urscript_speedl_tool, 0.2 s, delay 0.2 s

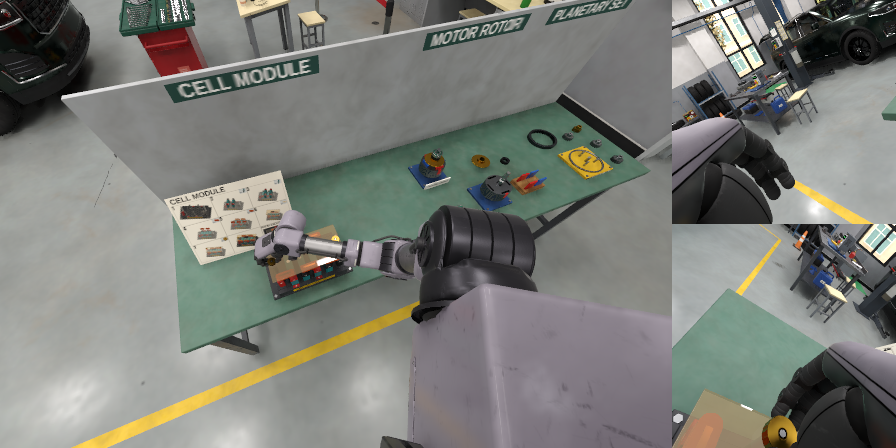R -228 839 351, 1 100 0, -99 1 -16, 20, tips 14 30 123, 22 66 124, 5 65 124, -12 42 56, -28 39 52. L -121 730 -325, -27 94 19, 95 29 -9, 42, tips 15 -18 124, 23 -75 125, 5 -75 125, -13 -76 122, -34 -76 109. Base. Camera 1787, 0 86 52, 100 0 0

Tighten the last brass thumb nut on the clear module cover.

speedl(in_tool([-0.002, 0.001, 0.004, -0.02, 0.01, 1.84]), a=5) # right
rq_move(240) # right
set_thumb([0.000, 0.000, 0.000]) # right
set_index([0.000, 0.000, 0.000]) # right
set_middle([0.000, 0.000, 0.000]) # right
set_ring([0.000, 0.000, 0.000]) # right
set_little([0.000, 0.000, 0.000]) # right
speedl(in_tool([0.000, 0.000, 0.000, 0.00, 0.00, 0.00]), a=5) # left
rq_move(143) # left
set_thumb([0.000, 0.000, 0.000]) # left
set_index([0.000, 0.000, 0.000]) # left
set_middle([0.000, 0.000, 0.000]) # left
set_ring([0.000, 0.000, 0.000]) # left
set_little([0.000, 0.000, 0.000]) # left
set_base([0.000, 0.000, 0.00])
